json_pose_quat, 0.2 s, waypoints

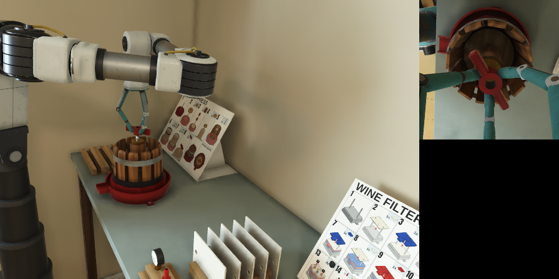R 385 -126 235, 0 0 -100, 78 -62 0, 26, tips 0 -18 198, 18 10 200, -17 10 199. Base. Camera -320 -1073 674, 70 61 -37, 67 -74 6
{"arm": {"position": [0.385, -0.126, 0.235], "rotation": [0.001, 0.901, 0.434, -0.002], "gripper": 0.026, "thumb": [0.000, -0.018, 0.198], "index": [0.018, 0.010, 0.200], "middle": [-0.017, 0.010, 0.199]}, "base": [0.000, 0.000, 0.000]}

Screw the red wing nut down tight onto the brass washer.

{"arm": {"position": [0.386, -0.126, 0.234], "rotation": [0.002, 0.901, 0.433, -0.002], "gripper": 0.011, "thumb": [0.000, -0.010, 0.196], "index": [-0.003, 0.001, 0.193], "middle": [0.001, 0.005, 0.193]}}
